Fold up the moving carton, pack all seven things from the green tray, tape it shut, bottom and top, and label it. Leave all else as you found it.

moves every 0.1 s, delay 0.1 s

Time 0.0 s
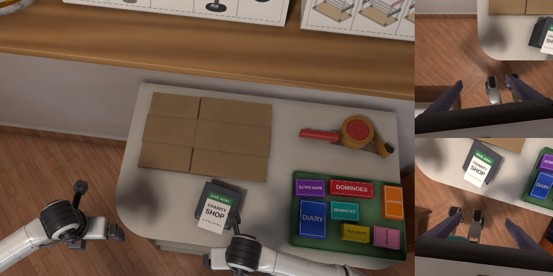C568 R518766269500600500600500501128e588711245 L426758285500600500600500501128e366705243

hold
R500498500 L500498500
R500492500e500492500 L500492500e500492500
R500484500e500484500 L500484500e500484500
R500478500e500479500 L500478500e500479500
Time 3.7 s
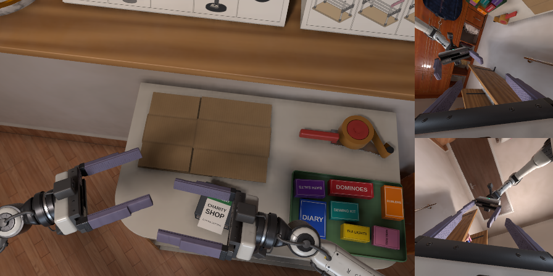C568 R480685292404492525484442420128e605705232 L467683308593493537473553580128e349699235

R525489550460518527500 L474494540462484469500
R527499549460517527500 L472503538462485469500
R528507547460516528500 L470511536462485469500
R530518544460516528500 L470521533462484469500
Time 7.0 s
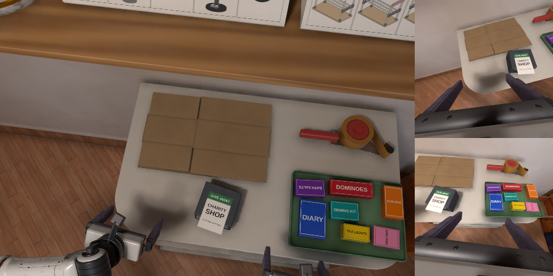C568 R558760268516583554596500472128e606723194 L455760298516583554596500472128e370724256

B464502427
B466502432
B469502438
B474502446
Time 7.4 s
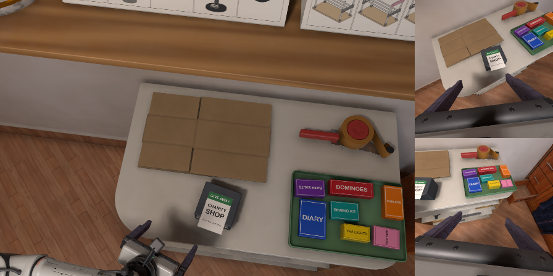C568 R573760233527583550587500452128e603723149 L478759284527583550588500452128e387724261

B479501457
B485500469
R500500501 L499500501 B491500482
B498500494
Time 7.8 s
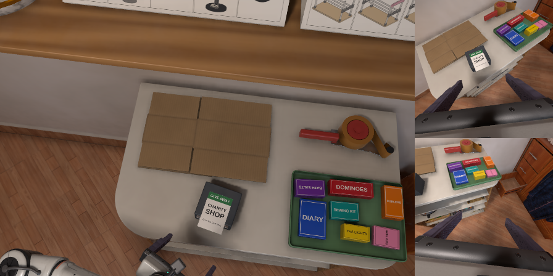C568 R577760212533582546581500441128e596723123 L490759275533582546581500442128e397724263

R499500502 L499501501 B508500503
B520500510
B532501515
B543501519
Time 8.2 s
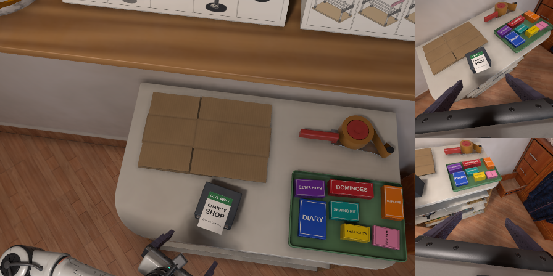C568 R579759218532582546582500443128e598723126 L490759280532582547582500443128e398724265

R500501501500499500500 B552501522
L500501501 B558501525
B562501528
R500500501 B563502529
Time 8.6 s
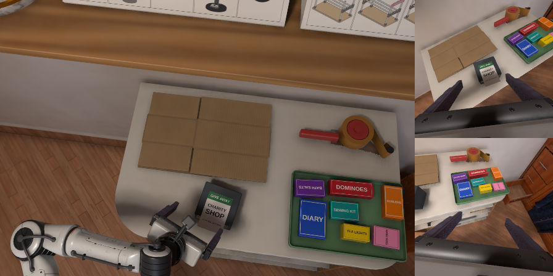C568 R586760246529582549586500449128e611723152 L494760301529582549586500449128e402724279

B562502528
B559502526
B553501523
B545501520
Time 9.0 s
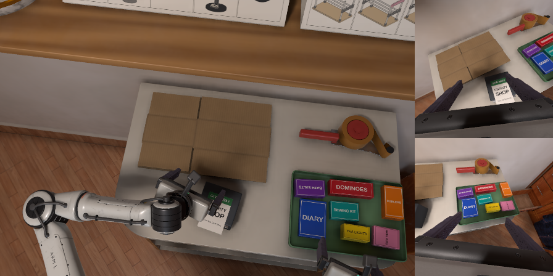C568 R592760279524583551590500457128e625723188 L495760326525583551590500456128e406724296

B535500516
L500499499 B523500511
R500499498 B510500505
hold
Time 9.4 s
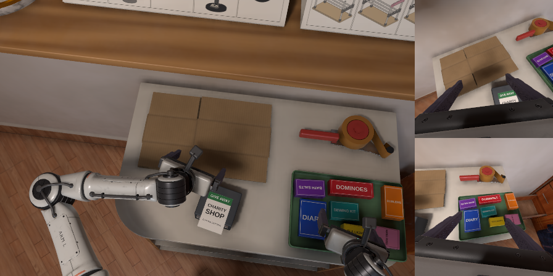C568 R594760296522583552592500460128e631723210 L495760338523583552592500460128e407724306

hold
R500500500
hold
hold
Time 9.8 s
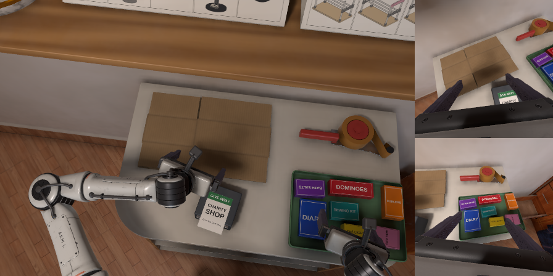C568 R594760295522582552592500460128e631723210 L495760338523583552592500460128e407724306

hold
R483509513499486489460 L503511509497498497460
R465518527498471478460 L506522518494497493460
R457522533498466474460 L506526523493496491460
R458521532498466475500 L506525522493496491500
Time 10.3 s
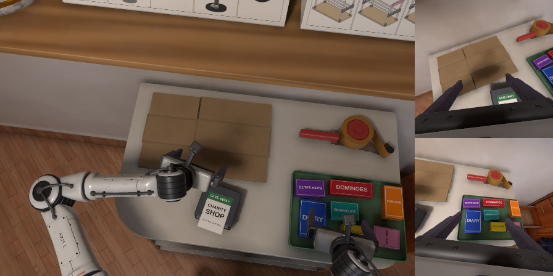C568 R587764301524580555597484481128e629725218 L497764342525584549592494462128e407726306

R458520531498466475460e479501538 L507524521493496492460
R457521532498466475460e478497536 L507524521493496492460
R457521532498466475460 L507524521493497492460
R457521532498466475460 L507524521493497491460
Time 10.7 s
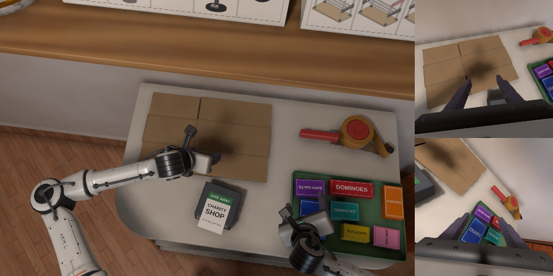C568 R568773315523573565581449529088e619726236 L500775351533585541593479470063e406731304

R456521532499466475460 L507524521493496491460
R458523531499467476474 L507524521493496492476
R465528526498472479500e475498522 L507524521494496492500
R475533522498479485500e479504516 L507524521494496492500
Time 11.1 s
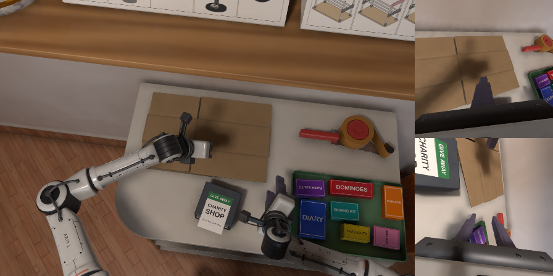C568 R549783329515568572533428561045e607726249 L503786360542585533591464478000e408736304

R486537516499488492500e487513508 L507523520493496492500
R496538510e491519503 L506520519494497493500
R500525505 L504513512497498495500
R500511502 L502505505499499498500
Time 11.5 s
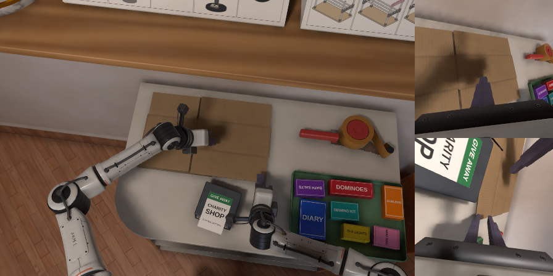C568 R542798336511567573508426567022e600730255 L506796369550583527587452487000e412741305

L500501501
hold
hold
hold
R500500500
